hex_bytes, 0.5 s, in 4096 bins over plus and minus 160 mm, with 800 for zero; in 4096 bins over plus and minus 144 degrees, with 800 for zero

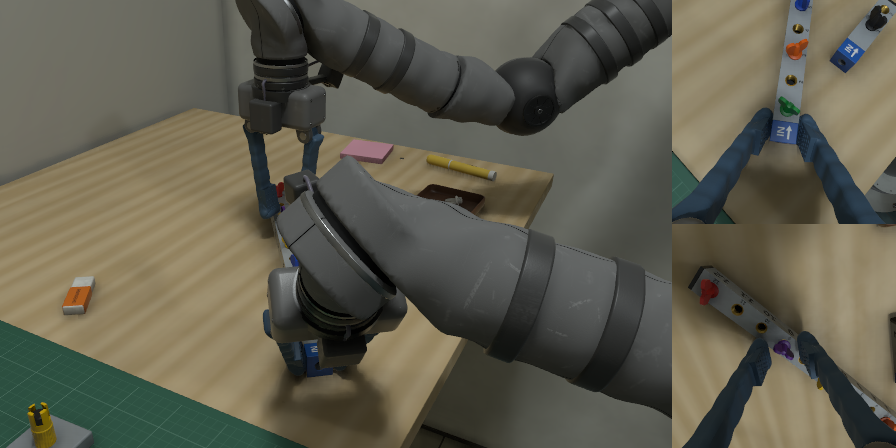R -62 360 743, 0 100 -1, 87 0 -49, 29. L -12 387 487, -11 81 57, 98 0 19, 24. Camera 1207, 1 46 89, 100 -1 0

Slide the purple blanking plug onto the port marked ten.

7FE8017FF802804B53C41800800800800800800FFF
